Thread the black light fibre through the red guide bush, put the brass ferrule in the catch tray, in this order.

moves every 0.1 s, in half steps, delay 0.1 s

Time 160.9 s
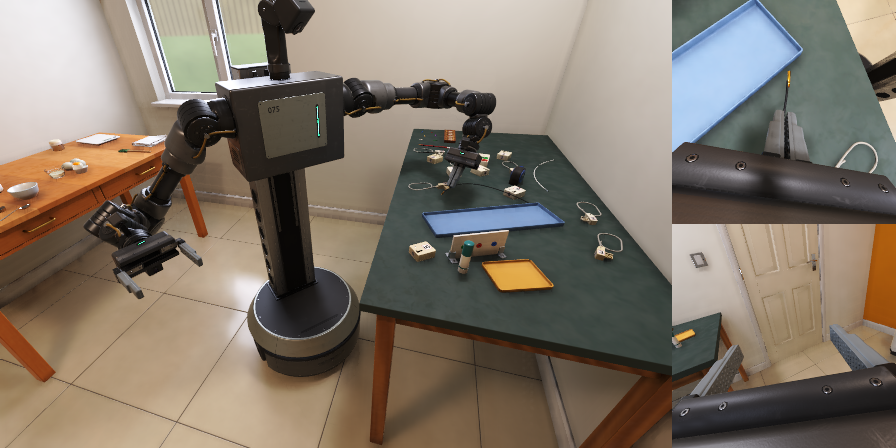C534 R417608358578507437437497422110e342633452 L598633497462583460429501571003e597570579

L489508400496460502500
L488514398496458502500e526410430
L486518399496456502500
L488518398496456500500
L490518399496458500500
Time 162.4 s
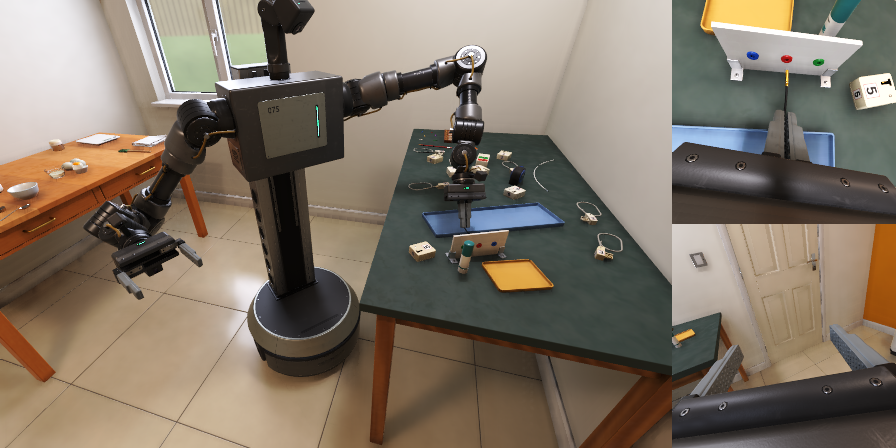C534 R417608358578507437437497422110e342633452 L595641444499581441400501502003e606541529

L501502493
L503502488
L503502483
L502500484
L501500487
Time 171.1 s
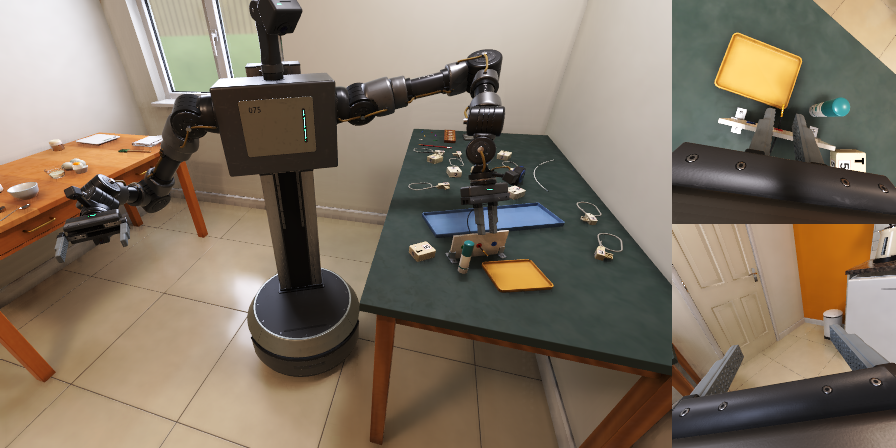C534 R361608382549507413413497451110e326633496 L598628418509587451402500481024e609541504

L501554479499500499500
L501544484
L501530490
L500514494500498500500
hold
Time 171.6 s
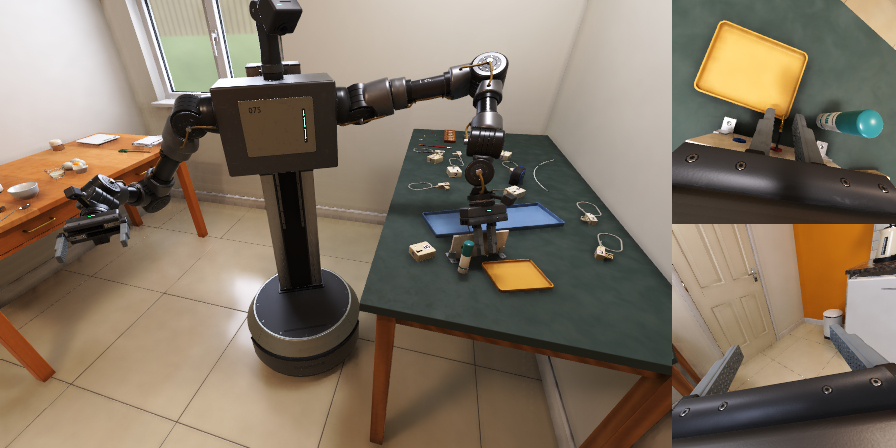C534 R361609381549507413413497451110e326633496 L599642412510587451402500481024e608543494

hold
L500500500
hold
L500500500500500500476
L500500500
hold
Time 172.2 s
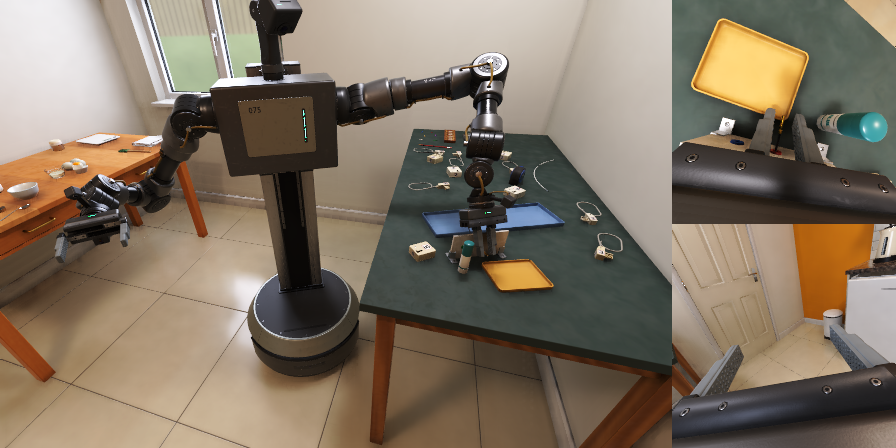C534 R361608381549507413413497451110e326633496 L599643412510587451402500480024e608543492

hold
hold
hold
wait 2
L515488484500488500500
L531478466501474501500
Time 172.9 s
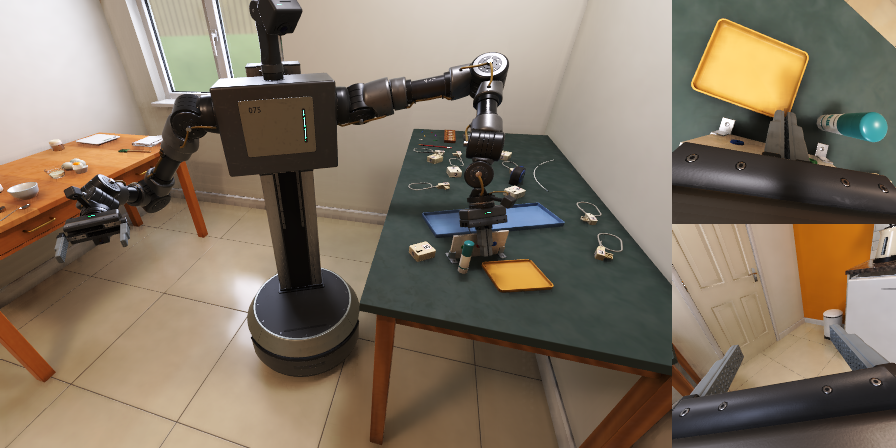C534 R361609381549507413413497451110e326633496 L599643412510587451402500480002e608543492

L545474454504464501500
L552478453509462503500
L553486457511462506500
L553494463513462507500
L553506468516464507500
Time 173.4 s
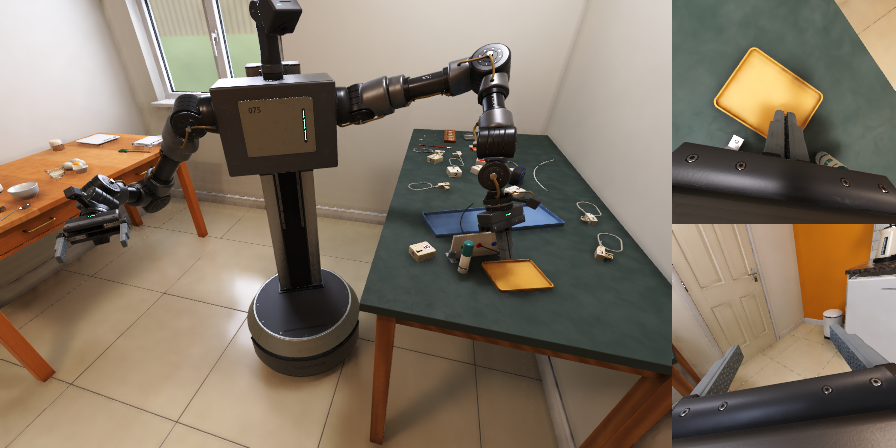C534 R361609381549507413413497451110e326633496 L609638403520589459411499455002e603536479

L552516467516466507500
L542536471513470507500
L529550478509476508500
L520552488506482506500
L513540493503488503500e480518461
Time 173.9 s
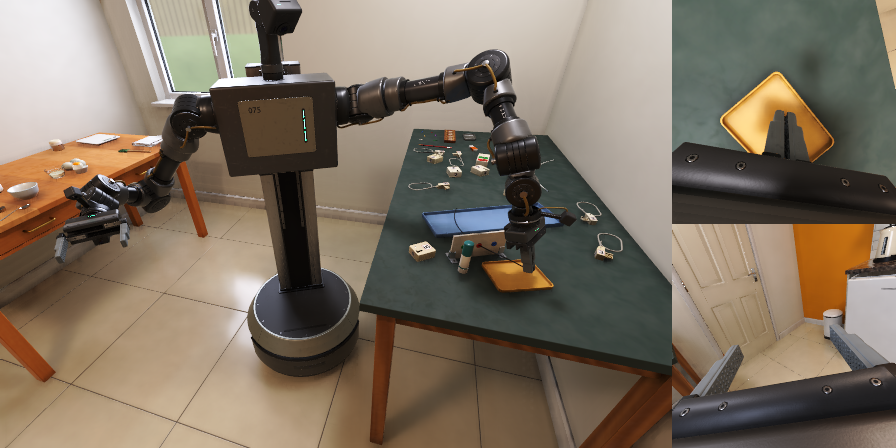C534 R361609381549507413413497451110e326633496 L620644396523594476426500432002e596540461

Le483502472
L501506499500498500500
hold
hold
hold
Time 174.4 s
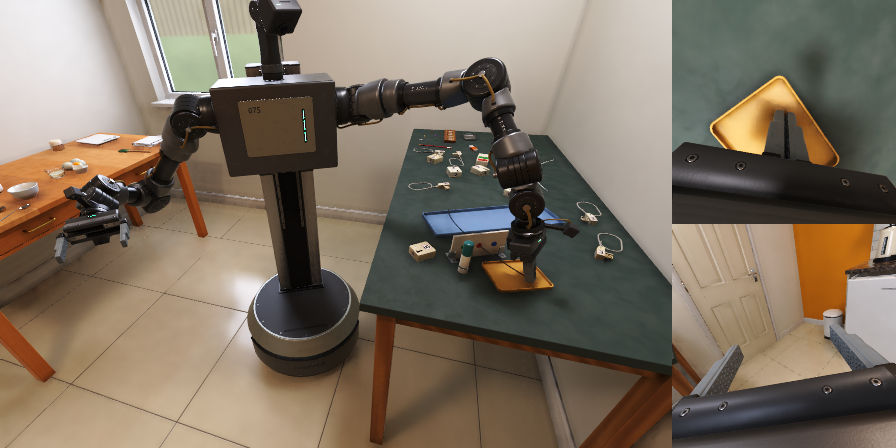C534 R361609381549507413413497451110e326633496 L621649394523595478430500428002e593542456

L500500500500500500524
hold
hold
hold
hold
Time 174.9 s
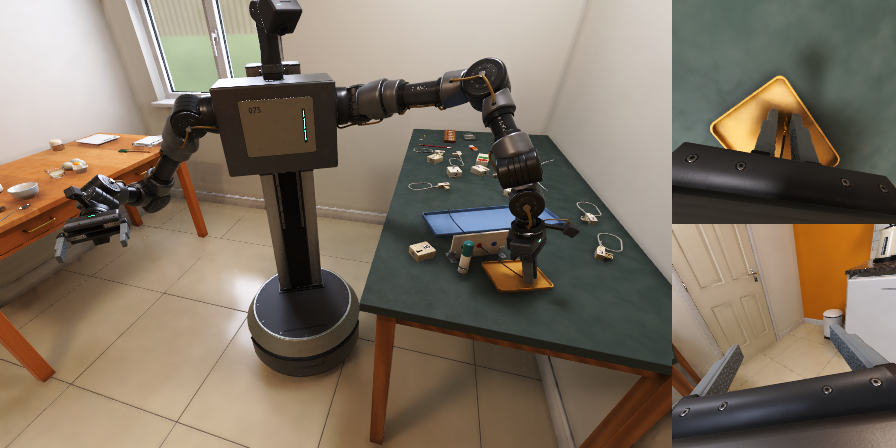C534 R361609381549507413413497451110e326633496 L621649394522595478430500428024e593542456

hold
L499488501
L496464504
L492438509
L487418510
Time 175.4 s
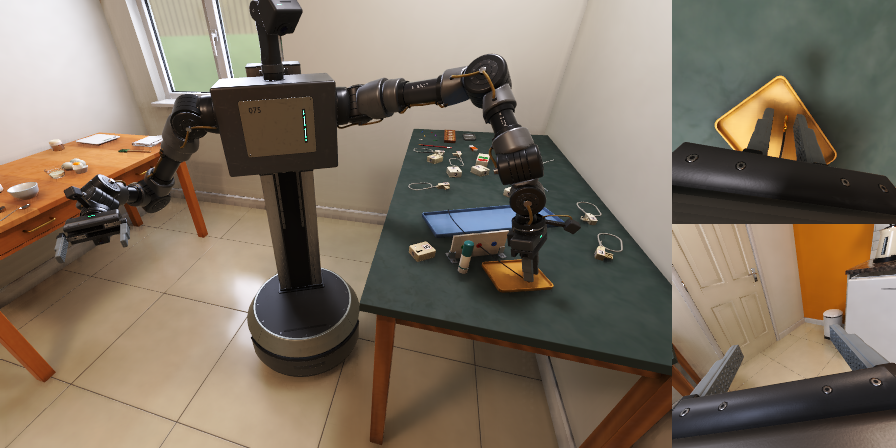C534 R361609381549507413413497451110e326633496 L621645395523595478430500428026e593540457

L486410514
L485408516
L486418514
L489432511
L493454507
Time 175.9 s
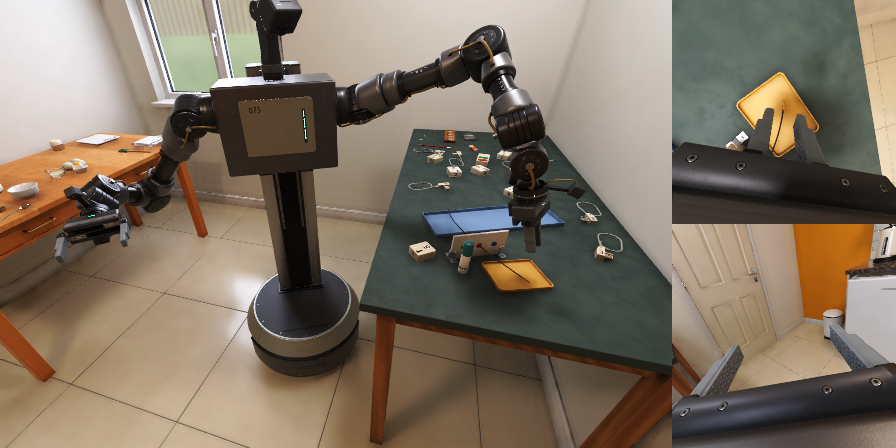C534 R361609381549507413413497451110e326634496 L618625398523595478430500428026e593526465

hold
hold
L500500500
L500500500
hold
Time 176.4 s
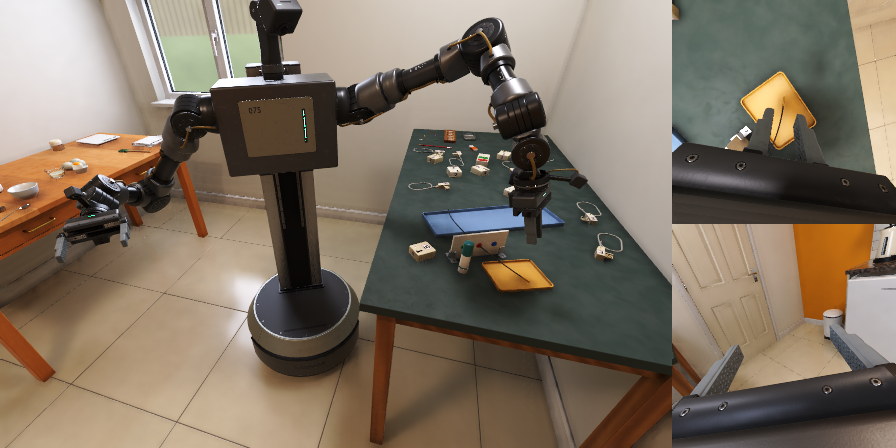C534 R361609381549507413413497451110e326633496 L617620399522595478430500428026e592522467

hold
hold
hold
hold
hold
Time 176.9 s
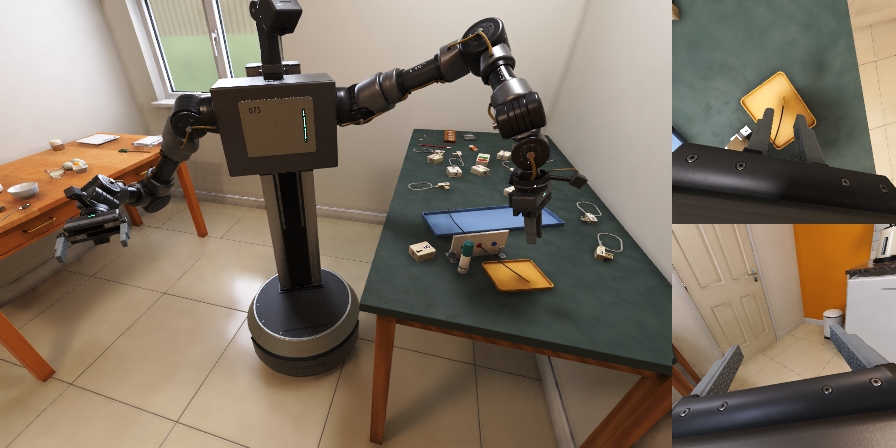C534 R361609381549507413413497451110e326633496 L617620399522595478430500428026e592522467

hold
hold
hold
hold
hold
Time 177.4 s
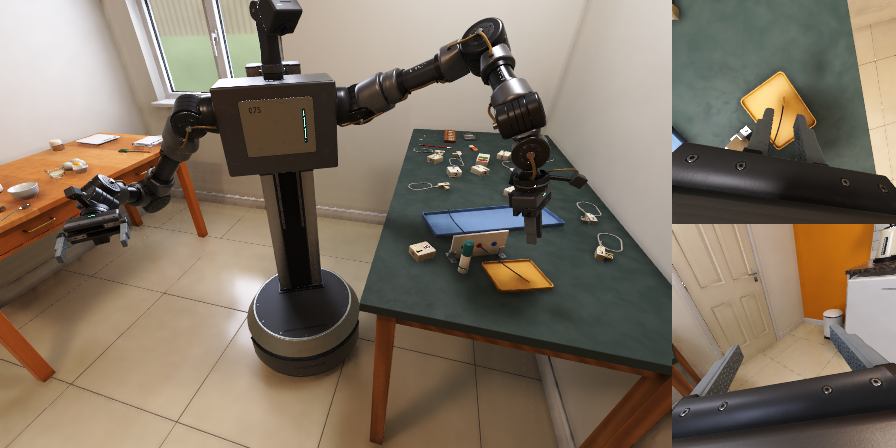C534 R361609381549507413413497451110e326633496 L617620399522595478430500428026e592522467

done
